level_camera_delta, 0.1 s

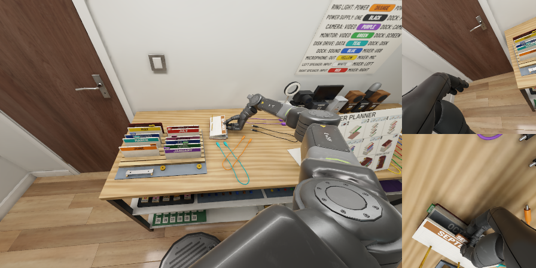R 157 535 613, -93 35 4, 35 93 -4, 1, tips 15 38 124, 24 54 125, 6 54 125, -11 43 56, -22 42 51. L -429 105 -19, 0 100 0, 50 0 -87, 96, tips 15 12 123, 21 -106 124, 4 -106 125, -13 -107 122, -28 -104 102. Base. Head -30 44. Camera 581, 1 71 70, 100 -1 0

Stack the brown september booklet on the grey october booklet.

R500500500500500500502t500499500i500502500m500502500r500500500l500500500 L500500500 B500500500
